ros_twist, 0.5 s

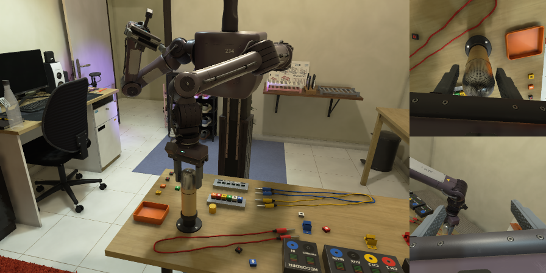R 478 -151 542, 74 67 -9, 63 -64 43, 110. L 649 90 166, -1 0 -100, -12 -99 0, 62. Base. Camera 1292 427 607, -85 -38 -38, -41 91 1

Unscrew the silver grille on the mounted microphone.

right_twist: {linear: {x: 0.000, y: 0.000, z: 0.000}, angular: {x: 0.00, y: 0.00, z: 0.00}}
right_gripper: {position: 0.110}
left_twist: {linear: {x: -0.002, y: -0.001, z: 0.001}, angular: {x: -0.01, y: 0.00, z: -1.88}}
left_gripper: {position: 0.062}
cmd_vel: {linear: {x: 0.000, y: 0.000}, angular: {z: 0.000}}
